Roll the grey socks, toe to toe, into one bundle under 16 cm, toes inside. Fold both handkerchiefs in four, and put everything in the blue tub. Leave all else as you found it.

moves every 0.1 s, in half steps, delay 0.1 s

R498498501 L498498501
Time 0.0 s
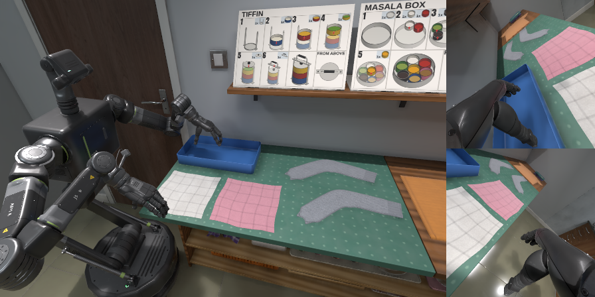C533 R424652392500600500599500483096t515488623i521606624m504606625r487607622l472604602e366623327 L468650490500600500401500516096t515512623i521394624m504394625r488393622l472396602e415654545

B500498502
B501492508
B502483517
B503474526
B504465535
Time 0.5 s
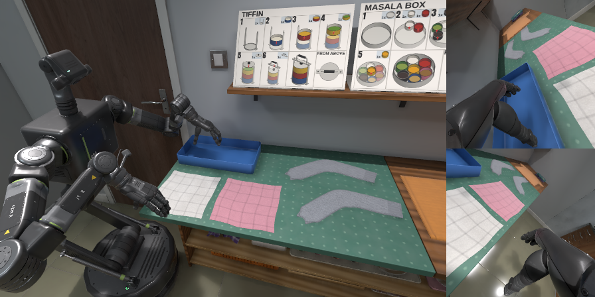C533 R426652392500600500599500487096t515488623i521606624m504606625r487607622l472604602e369623324 L467650491500600500401500513096t515512623i521394624m504394625r488393622l472396602e413654544

B506458542
B507451549
B508446554
B509440560
B510436565
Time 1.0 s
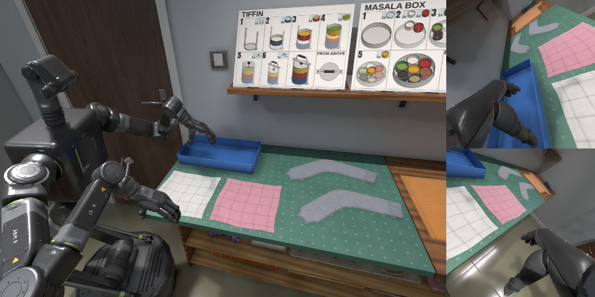C533 R435652383500600500600500501096t515488623i521606624m504606625r487607622l472604602e390623308 L461650488500600500400500498096t515512623i521394624m504394625r488393622l472396602e399654532

B511432569
B511431570
B512429571
B512430570
B511432568
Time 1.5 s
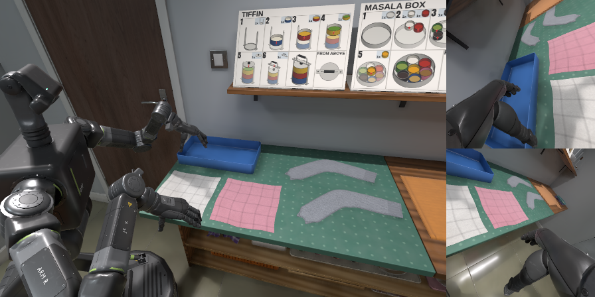C533 R454652373500600500596500528096t515488623i521606624m504606625r487607622l472604602e427623290 L451650481500600500404500472096t515512623i521394624m504394625r488393622l472396602e381654509

B510435566
B509438563
B508444557
B508448552
B507455545
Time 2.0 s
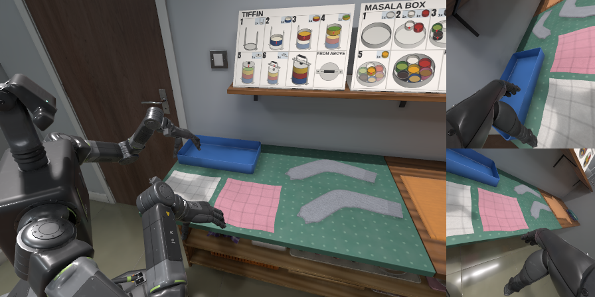C533 R472652369500600500587500549096t515488623i521606624m504606625r487607622l472604602e466623282 L445650473500600500413500451096t515512623i521394624m504394625r488393622l472396602e370654484

B505463537
B503471530
B502479521
B501488512
B501495505
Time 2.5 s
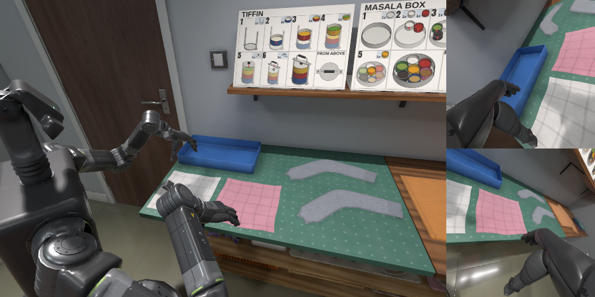C533 R481652369500600500581500559096t515488623i521606624m504606625r487607622l472604602e487623282 L443650469500600500419500441096t515512623i521394624m504394625r488393622l472396602e366654470

B501496502
B502491505
B504484510
B505478513
B506472516
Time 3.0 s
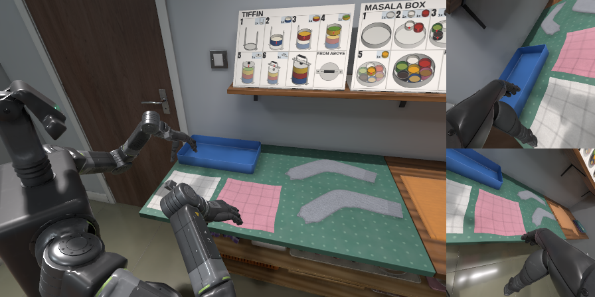C533 R484652368500600500579500561096t515488623i521606624m504606625r487607622l472604602e492623281 L443650468500600500421500439096t515512623i521394624m504394625r488393622l472396602e367654467

B507467520
B509462524
B511457526
B512452529
B513447532
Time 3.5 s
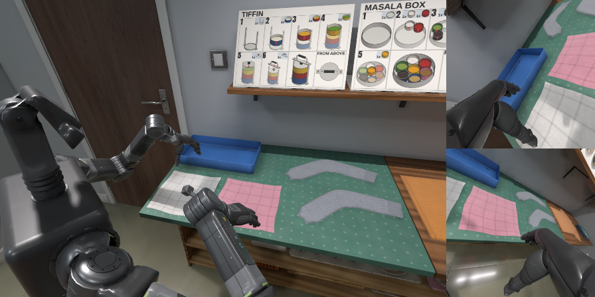C533 R498652364500600500574500567096t515488623i521606624m504606625r487607622l472604602e511623279 L449650460500600500426500433096t515512623i521394624m504394625r488393622l472396602e373654454

B514443535
B515440537
B515438538
B516434540
B517432541
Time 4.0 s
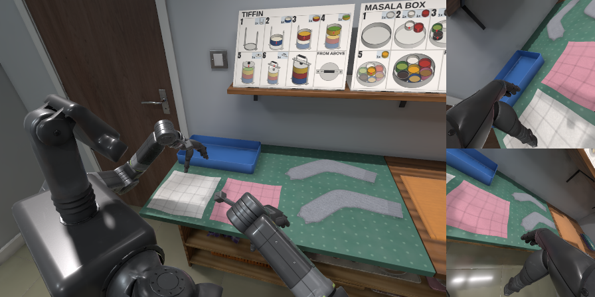C533 R521652361500600500565500576096t515488623i521606624m504606625r487607622l472604602e544623278 L460650450500600500435500424096t515512623i521394624m504394625r488393622l472396602e384654434

B518430543
B519428544
B519427545
B519426545
B519426545
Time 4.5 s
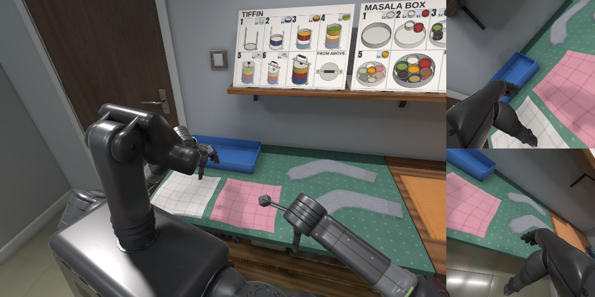C533 R546652361500600500554500584096t515488623i521606624m504606625r487607622l472604602e584623283 L473650440500600500447500416096t515512623i521394624m504394625r488393622l472396602e402654412

B518428544
B518429544
B518429544
B518431542
B517434540
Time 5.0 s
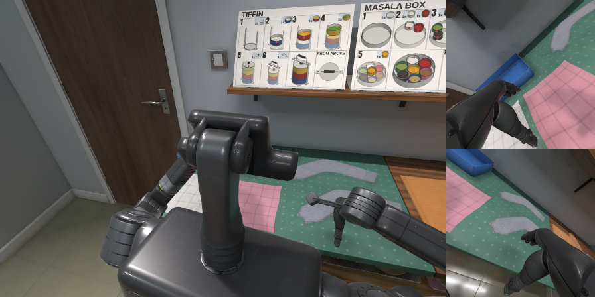C533 R576652366500600500538500593096t515488623i521606624m504606625r487607622l472604602e624623294 L490650431500600500462500407096t515512623i521394624m504394625r488393622l472396602e423654392

B516437538
B515441536
B514444534
B513447533
B511452530
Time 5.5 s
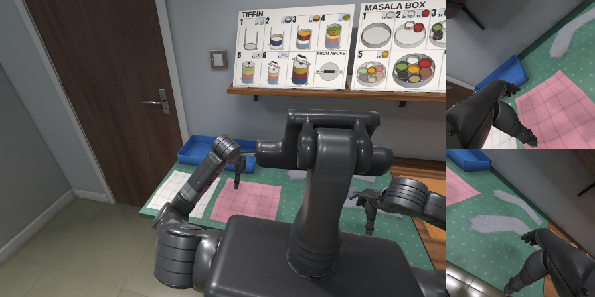C533 R598652373500600500525500597096t515488623i521606624m504606625r487607622l472604602e656623309 L505650426500600500475500403096t515512623i521394624m504394625r488393622l472396602e444654378

B510457526
B509461523
B508466520
B506472517
B505478513
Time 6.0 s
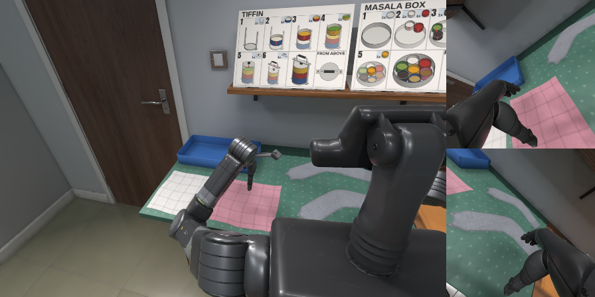C533 R612652379500600500517500599096t515488623i521606624m504606625r487607622l472604602e677623321 L514650424500600500483500401096t515512623i521394624m504394625r488393622l472396602e459654370

B504483510
B503489507
hold
hold
hold
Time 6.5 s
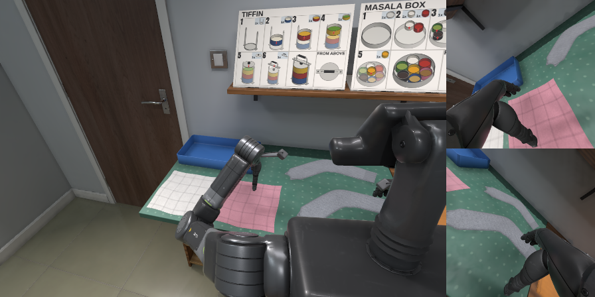C533 R617653381500600500514500599096t515488623i521606624m504606625r487607622l472604602e684623326 L518650423500600500486500401096t515512623i521394624m504394625r488393622l472396602e464654368

hold
hold
hold
hold
hold
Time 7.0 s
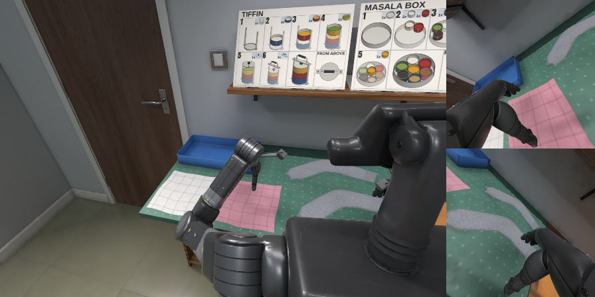C533 R616652381500600500514500599096t515488623i521606624m504606625r487607622l472604602e684623326 L517650423500600500486500401096t515512623i521394624m504394625r488393622l472396602e464654368

R510506527t500502501i500498501m500498500r500498500l500499501 L520506513t500498501i500502501m500502500r500502500l500501501e501486512
R521514558t500507501i500493501m500492500r500492500l500495503 L543516529t500493501i500507501m500508500r500508500l500505503e514482522
R534522588t500511501i500489501m500488500r500488500l500492504 L564524546t500489501i500511501m500512500r500512500l500508504
R539524599500498500500t500512500i500487500m500488500r500488500l501492504 L573528552t500488500i500513500m500512500r500512500l500508504
R542526604t500512500i500489500m500488500r500488500l501492504 L577528555502498499500t500488500i500511500m500512500r500512500l501508504
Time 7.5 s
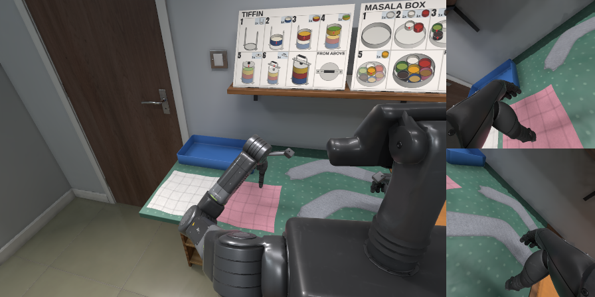C533 R621656394500600499514501599084t515497624i521596626m504597625r488597622l472598606e683624327 L526654430500600499486499401084t515503624i521404626m504404625r488403622l472402606e467652372

R542526607t500512500i500489500m500488500r500488500l500492503 L578528556t500488500i500511500m500512500r500512500l501507503
R540526608t500514500i500488500m500488500r500488500l500491502 L580528555502498499500t500486500i500512500m500512500r500512500l500511502
R540524608502498499500t500505500i500498500m500499500r500495500l500492501 L577528555t500495500i500502500m500501500r500505500
R540524608t501519498i500492499m500496499r500496500l500492500e474508544 L578528556t501481498i500508499m500504499r500505500l500507500
R540524608t500501500i500496500m500496500r500497500l500497500e470502549 L578528556t500499500i500504500m500504500l500501500
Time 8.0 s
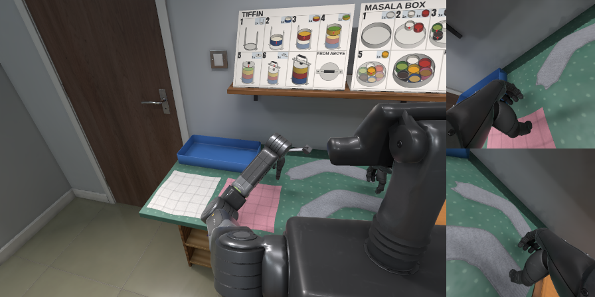C533 R631663420500600499512501599054t515513624i521582626m504583625r488581622l473584609e678628334 L545661444500600499488499401054t515487624i521418626m504417625r488419622l472416609e484651378

R540524603504500499500t500501500i500496500l500497500 L577530555502498499500t499500500i500504500m500505500r500503500l500503500
R539522602m500497500 L573526552t499505501m500503501
R534520591t500498500 L564524546m500501500
R528516578502498499500m500499500 L555520540
R522512562 L544516531
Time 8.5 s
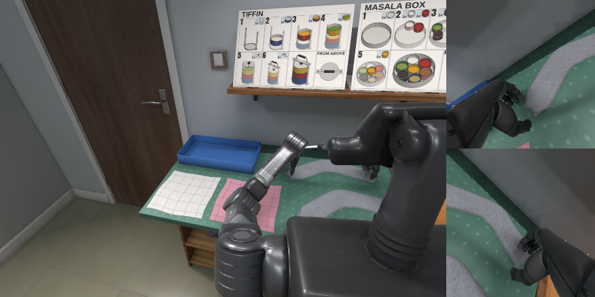C533 R640669443500600499512501599046t515517624i521577625m504578625r488578622l472580609e669629347 L562668456500600499489499401046t515484625i521423625m504422626r488422622l472420609e502646383

R517506547 L534510523
R508502526 L518504512
hold
hold
hold
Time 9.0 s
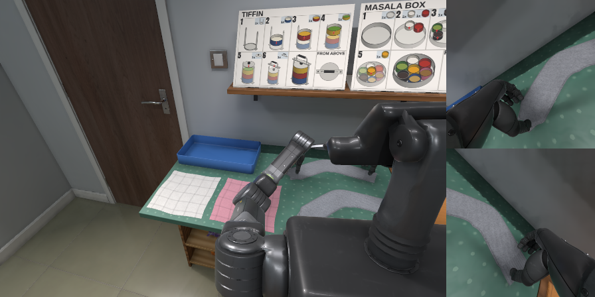C533 R644671453500600499511501599046t515516624i521577625m504577625r488578622l472580609e663629353 L569671461500600500488500401046t515484625i521423625m504422625r488422622l472420609e510642384

L499498498
hold
L499498498
R496494498
hold
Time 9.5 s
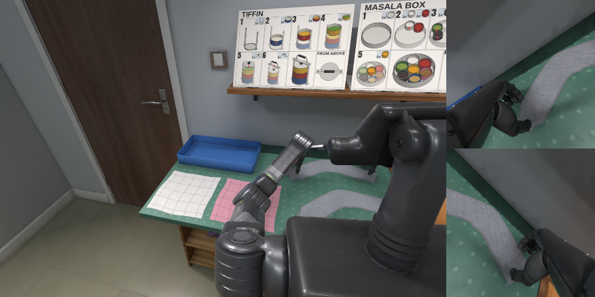C533 R644671453500600500511500599046t515516624i521577625m504577625r488578622l472580609e663629353 L569671461500600500489500401046t515484625i521423625m504422625r488422622l472420609e510642384

hold
hold
R499498498
R500502500 L499502498
R500506500 L499506498502498499500
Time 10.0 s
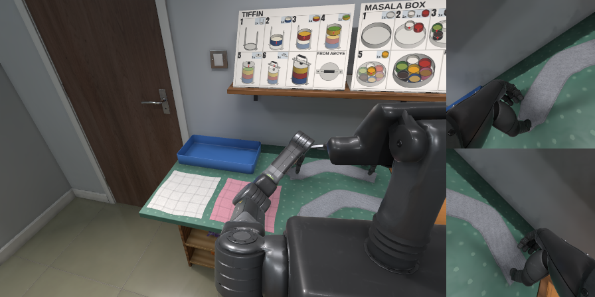C533 R644671453500600500511500599046t515516624i521577625m504577625r488578622l472580609e663629353 L569671461500600500489500401046t515484625i521423625m504422625r488422622l472420609e510642384

R498508501503498501500 L499510498
R498510501 L499510498503498501500
R501510502 L499510498
R501510502 L499510498500498500500
R498508501 L499510498
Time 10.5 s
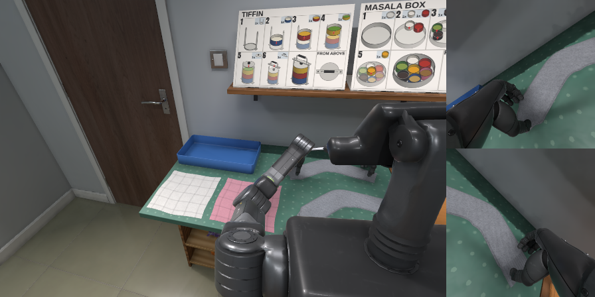C533 R644673453500600501510499599046t515516624i521577625m504577625r488578622l472580609e663630353 L569673461500600501490501401046t515484625i521423625m504422625r488422622l472420609e511644383

R498508501 L498510497
R499508498 L498510497
R499510498 L496510498
R499510498 L497510499
R499510498 L497510499
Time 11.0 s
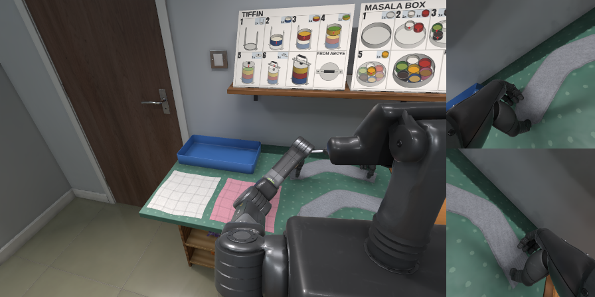C533 R644677454500600501510499599046t515516624i521577625m504577625r488578622l472580609e663632353 L569677461500600501491501400046t515484625i521423625m504422625r488422622l472420609e511645382

R499510498 L499510498
R496510498 L499510498
R496510498 L499510498
R496510498 L498510497
R499510498 L498510497
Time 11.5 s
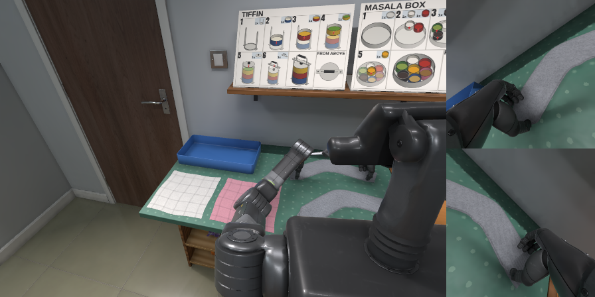C533 R644679454500600501510499599046t515516624i521577625m504577625r488578622l472580609e662633353 L569679462500600501491501400046t515484625i521423625m504423625r488422622l472420609e511646382

R499496498 L497498499
hold
Rt500500501 Lm500501500
L498498497
L498498497i500499500
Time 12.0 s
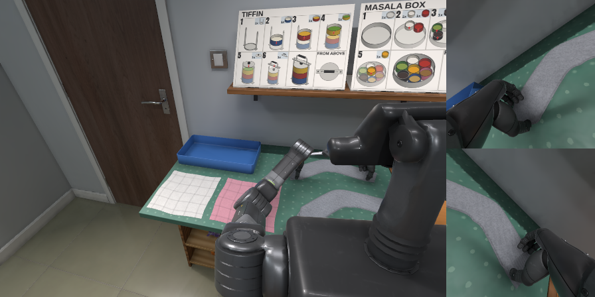C533 R644679454500600501510499599046t515516624i521577625m504577625r488578622l472580609e662633353 L569679462500600501491501400046t515484625i521423625m504423625r488422622l472420609e511646382

hold
R499500498
R499504498 L498504497m500500501
R498506497t499500499 L498506497
hold
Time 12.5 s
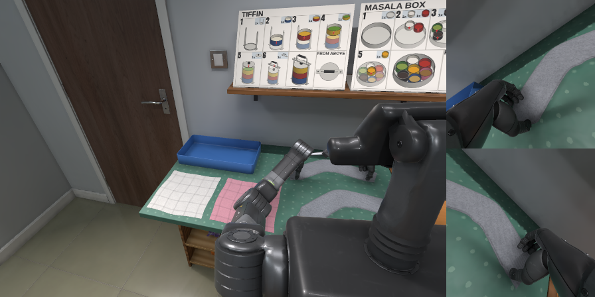C533 R644679454500600501510499599046t515516625i521577625m504577625r488578622l472580609e662633353 L569679462500600501491501400046t515484625i521423625m504423625r488422622l472420609e511646382

R497506499 L499506498
hold
hold
hold
Ri500501500 Lt501500499
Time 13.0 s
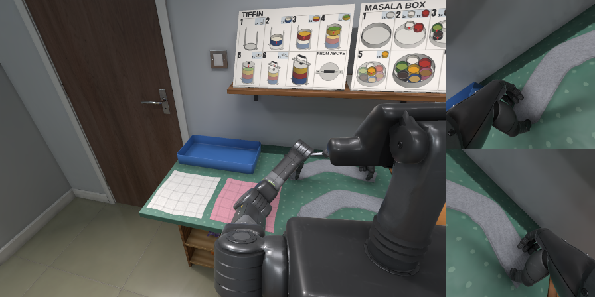C533 R644680454500600501510499599046t515516624i521577625m504577625r488578622l472580609e662633353 L569680461500600501491501400046t515484625i521423625m504423625r488422622l472420609e511646382

Ri501500500r500499500 Lt501499499m500501500
R498506497t500505500i500495500m500496500r500495500l500496500 L498506497500500500500t500495500i500504500m500505500r500505500l500505500
hold
R498506494i500495500m500495500r500495500l500496500 L497506495500500500500i500505500m500505500r500505500
Ri500495500m500495500r500495500l500495500 Lt500495500i500505500m500506500r500505500l500505500
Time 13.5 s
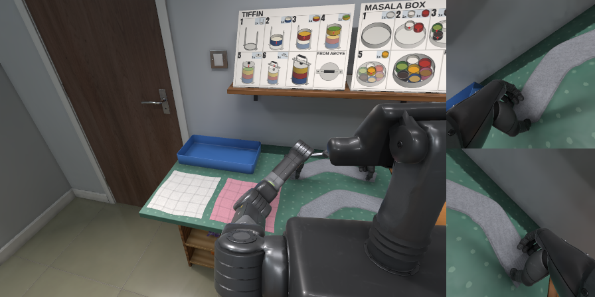C533 R644679454500600501510499599043t515517624i521574625m504574625r488574622l472577609e662633353 L569679461500600502491502400041t515482625i521425625m504426626r488426622l472424609e511646382

Rt500505500i500495500m500495500r500495500 Lt500495500i500505500m500506500r500505500l500505500
R499506498i500495500m500495500r500495500l500495500 Lt500495500i500505500m500506500r500505500l500505500
Rt500505500i500494500m500495500r500495500l500495500 Lt500494500i500505500m500506500r500505500l500505500
Rt500506500i500494500m500495500r500495500l500495500 Lt500493499i500505500m500506499r500505500l500505500
Ri500493500m500495500r500495500l500495500 Lt500497499i500505500m500507499r500505500l500505500
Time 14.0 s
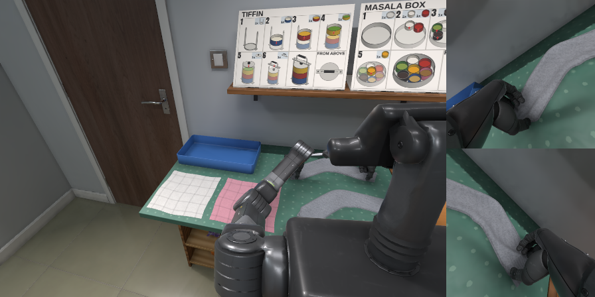C533 R644679454500600501510499599036t515518624i521569626m504568625r488566622l472569609e662633353 L570679461500600502490502400033t515480625i521432625m504431626r488434622l472432609e511646382

Rt500506500i500492499m500495500r500495500l500495500 Li500505500m500506500r500505500l500505500
R498506497502500499500t500507500i500491499m500495500r500495500l500494500 Li500506500m500505500r500505500l500506500
Rt500504500i500492499m500495500r500494500l500494500 L496506498503500501500i500507500m500505500r500505500l500506500
Rt500502500i500494500m500495500r500494500l500494500 Li500507499m500506499r500505500l500506500
R499506498502500499500i500495500m500495500r500494500l501494500 L497506495i500503499m500506500r500505500l500506500
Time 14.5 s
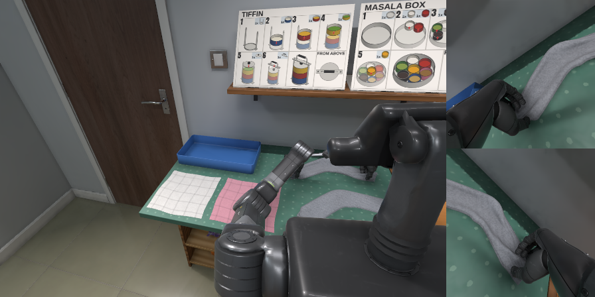C533 R644679454500600502510498599024t514521625i521560626m504561625r488558622l472560609e662633352 L570679461501600504490504401025t515477624i521436627m504439626r488441622l472440609e511647381

Ri500494500m500495500r500494500l501494500 L498504497m500505500r500506500l500506500
R499504498i500493500m500494500r500494500l500494500 Lm500505500r500506500l501506500
Ri500493499m500494499r500494500l500494500 Lm500506500r500506500l501506500
Ri500492498m500494499l500495500 Lm500506500r500506500
Rm500495499 Lt500498501m500501500r500502500l500501500
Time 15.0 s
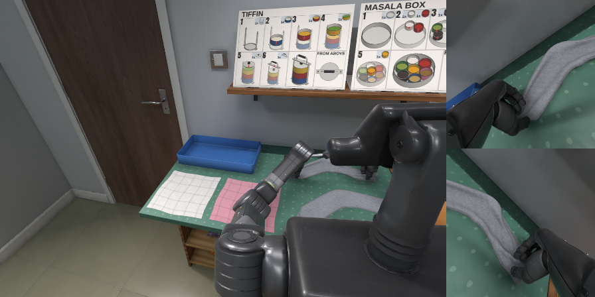C533 R644679454500600502510498599016t514520625i521551626m504552625r487549622l472551610e662633352 L570679461500600504490504401020t515477624i521439626m504446626r488450622l472450610e510647381

Rm500496500 Lt501490499i500505499m500502499r500498499l500496500
Rt501512499i499500500m500501500 Lt501483497i500508498m501504498l500497500
Rt502519497i499496499m500499499 Lt502479495i499511497m501507498r500499500l500499500
Rt502525494i499493497m500497498 Lm500506498r500501500l500501500
Rt502523493i499492496m500495498 Lt501491497i500507498m500505498r500503500l500503500
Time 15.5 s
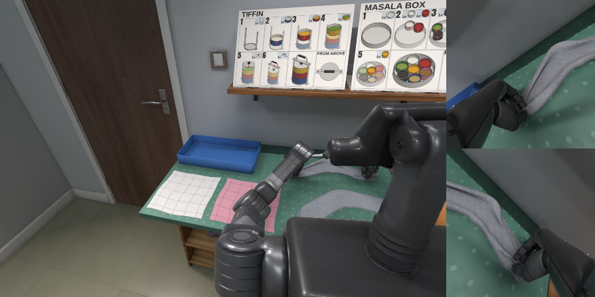C533 R644679453500600502510498599003t515530624i521545624m504549624r488547622l472549610e662633352 L569680461500600504490504401000t516463622i520446624m504450625r488450622l473448610e510647381

Rt502519495i499493497 Lt501490497m500505498r500503500
Rm501496499 Li500507498m501506498
Rm501496499 Lt501489497
Rt502519494m501495498 Li499507498m500506498
Lt501488496m500506498
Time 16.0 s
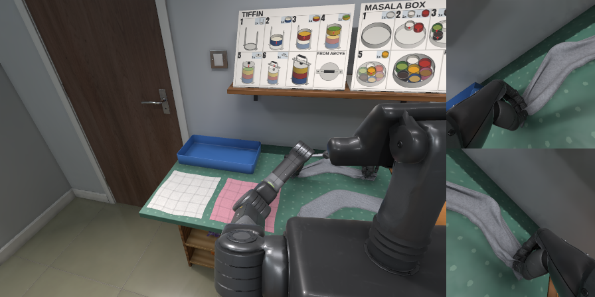C533 R644679453500600502510498599000t515531624i521545624m504547625r488547622l472549610e662633352 L570680461500600504490504401000t516463623i521447624m505451625r488453622l473451610e510647381

Rm500495498 Li499508498m500507498
R499498498t502522493i499491496m500494498 L496498498t501484494i499510496m501508497
R499472496504498499500t503527490i499488494m500493497 L496472493502500499500t502479492i499512495m501509496
R501440490509498499500i498488494 L496440486506498498500i499513495
R498406479513500498500t503528489 L498406475511500498500t502478491i500513495
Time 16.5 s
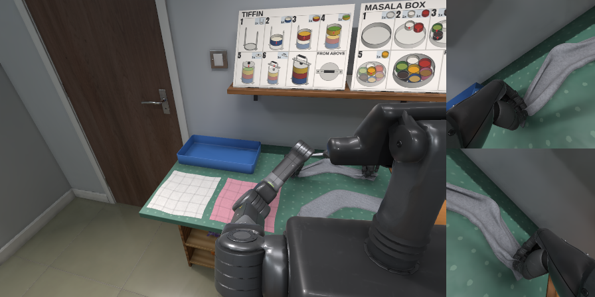C533 R644677453500600504509496599000t515532624i520547624m503546625r488547622l472549610e663633352 L569677461500600504490504401000t516463623i520449625m504452626r488453622l473451610e510647381

R496392469513500498500 L500392464512500499500t502478491
R495392460513498498500 L499392448512498499500i500514494
R494406451512496499500e537470466 L499406433509496499500
R491436436507490500500e543478452 L502436412507490500500t501477491e490504499
R489466426506484501500e544488440 L504468397507484500500e486506500
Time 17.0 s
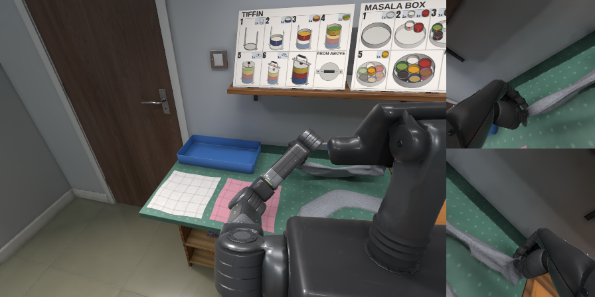C533 R644653445501599515508485599000t515535624i523547625m503545625r488547622l472549610e672627344 L570653450501599514493514401000t518463623i524450625m504454625r488453622l473451610e507645383

R491502417507480500500e544500425 L504504387507480500500e489520491
R493524413510482501500 L504526387507482500500t500477490e496536479
R497550408513488501500 L504548390510488501500e497552466
R500562406516494502500 L504562397516494502500e491558461
R500570406516496502500 L504572404516498502500e486558457
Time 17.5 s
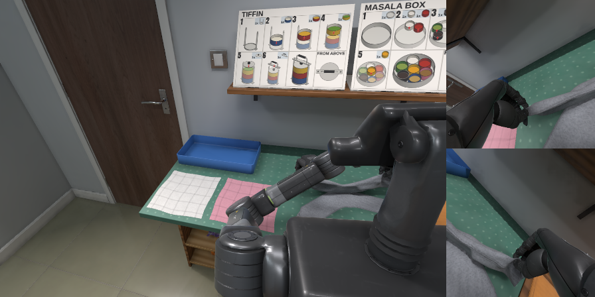C533 R643657425499597523495477597000t515536624i523547625m503545625r488547622l472549610e683626325 L571657424499597522505522403000t518462624i524449625m504454625r488453622l473451610e504652379

R500568409513498501500 L502572410513498501500e486552457
R500562421510500501500 L501564422510500501500e492548455
R501554432507500500500 L501556432508500502500e497546456
R500542445506500501500 L502544446506500501500
R500530460506498501500 L501532458504500499500
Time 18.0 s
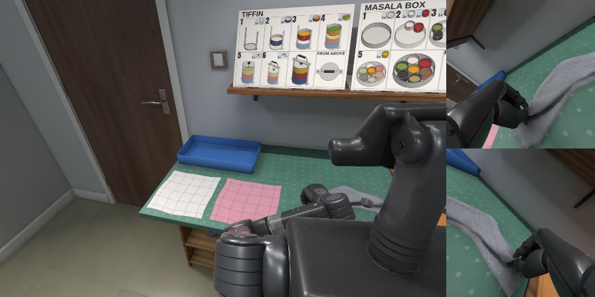C533 R643672407498595533495467594000t515536624i523547625m503545625r488547622l472549610e689624303 L572671406498595532506532405000t518462624i524449625m504454625r488453622l473451610e501665368

R499516477 L500516478
R499508491500500500500 L498508489
hold
hold
R499498498
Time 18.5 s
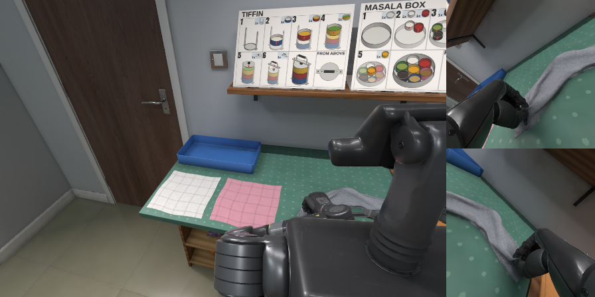C533 R644676402498594535494465594000t515536624i523547625m503545625r488547622l472549610e690622299 L572676401498594534506534406000t518462624i524449625m504454625r488453622l473451610e501668365

hold
hold
L497496499
hold
hold
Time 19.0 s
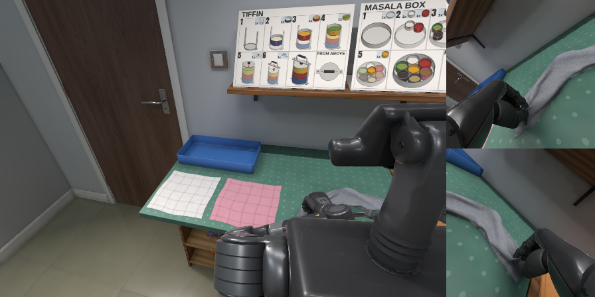C533 R644676402498594534495466594000t515536624i523547625m503545625r488547622l472549610e690622299 L572676401498594534506534406000t518462624i524449625m504454625r488453622l473451610e501668365

hold
Rt503520492i497491496m502498498r499503500l499503501 L497498499t500481492i496510496m500502498r499497501l499497500
R498496501t501502498i499508501m500513501r499514502l497512502 Lt498500498i498495500m499486501r499488502l496484502
R498494501t500481501i501531503m500531502r498528502l498531501 L497496499t497521501i499475501m500469501r498471502l498470501
R499490498t500473501i500534500m500535500r500533500l501532499 L499490498t498529501i499469500m500466502r500467500l501470500
